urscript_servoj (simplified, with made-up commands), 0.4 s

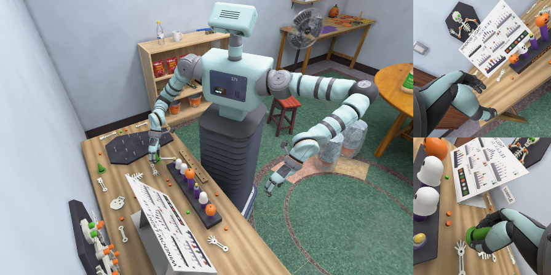R joints 4 38 -16 124 50 -87 47, 394 -243 119, 0 -1 -100, 98 22 0, 24, tips 13 21 105, 20 58 105, 5 58 106. L joints 59 101 -74 122 90 -36 27, 416 347 252, 0 0 -100, -91 42 0, 45, tips 13 -10 104, 20 -68 106, 5 -68 105. Torso joints 332. Base. Camera 994 382 957, -67 -37 -65, -47 88 -2
right: servoj([0.0678, 0.6662, -0.2874, 2.1597, 0.8744, -1.5255, 0.8285])
right: rq_move(179)
right: set_thumb([0.013, 0.021, 0.105])
right: set_index([0.020, 0.058, 0.105])
right: set_middle([0.005, 0.058, 0.106])
left: servoj([1.0234, 1.7577, -1.2836, 2.1206, 1.5630, -0.6221, 0.4782])
left: rq_move(112)
left: set_thumb([0.013, -0.010, 0.104])
left: set_index([0.020, -0.068, 0.106])
left: set_middle([0.005, -0.068, 0.105])
set_torso([0.332])
set_base([0.000, 0.000, 0.0000])

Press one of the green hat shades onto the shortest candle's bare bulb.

right: servoj([-0.0121, 0.5731, -0.4071, 2.3697, 0.7648, -1.7230, 1.0033])
right: rq_move(188)
right: set_thumb([0.012, 0.023, 0.104])
right: set_index([0.020, 0.057, 0.105])
right: set_middle([0.005, 0.056, 0.105])
left: servoj([1.0235, 1.7553, -1.2838, 2.1187, 1.5622, -0.6228, 0.4789])
left: rq_move(111)
left: set_thumb([0.013, -0.010, 0.105])
left: set_middle([0.005, -0.068, 0.106])
